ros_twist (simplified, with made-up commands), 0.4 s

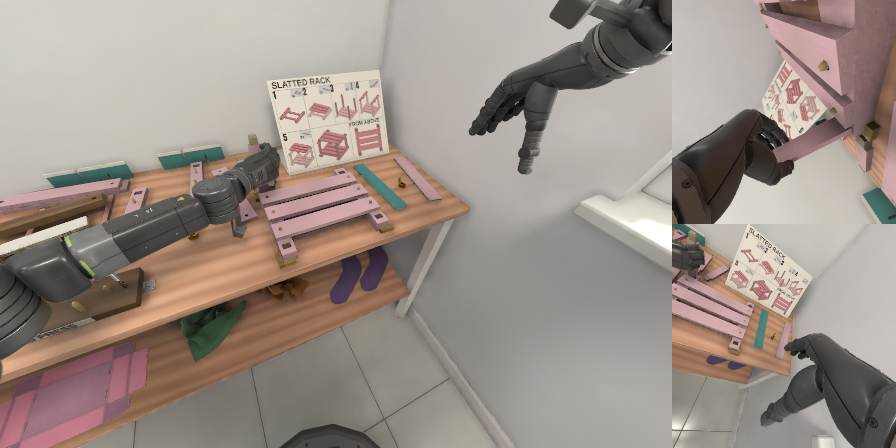R 464 -328 1089, 0 0 -100, 100 0 0, 96, tips 15 -12 123, 21 106 124, 4 106 125, -13 107 122, -28 104 102. L 760 82 914, 96 24 -15, -24 97 1, 24, tips 11 -28 124, 19 -67 126, 2 -67 126, -13 -67 122, -27 -63 109. Base. Camera 160 -17 1263, 69 -14 -71, -17 -99 3

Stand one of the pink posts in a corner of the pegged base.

right_twist: {linear: {x: 0.005, y: 0.000, z: -0.002}, angular: {x: 0.00, y: 0.00, z: 0.00}}
right_gripper: {position: 0.096}
right_thumb: {thumb_x: 0.000, thumb_y: 0.000, thumb_z: 0.000}
right_index: {index_x: 0.000, index_y: 0.000, index_z: 0.000}
right_middle: {middle_x: 0.000, middle_y: 0.000, middle_z: 0.000}
right_ring: {ring_x: 0.000, ring_y: 0.000, ring_z: 0.000}
right_little: {little_x: 0.000, little_y: 0.000, little_z: 0.000}
left_twist: {linear: {x: 0.001, y: -0.001, z: 0.015}, angular: {x: 0.00, y: 0.00, z: 0.00}}
left_gripper: {position: 0.028}
left_thumb: {thumb_x: -0.014, thumb_y: 0.072, thumb_z: 0.026}
left_index: {index_x: -0.004, index_y: -0.046, index_z: 0.013}
left_middle: {middle_x: -0.002, middle_y: -0.027, middle_z: 0.008}
left_ring: {ring_x: -0.002, ring_y: -0.017, ring_z: 0.005}
left_little: {little_x: -0.002, little_y: -0.005, little_z: 0.000}
cmd_vel: {linear: {x: 0.000, y: 0.000}, angular: {z: 0.000}}
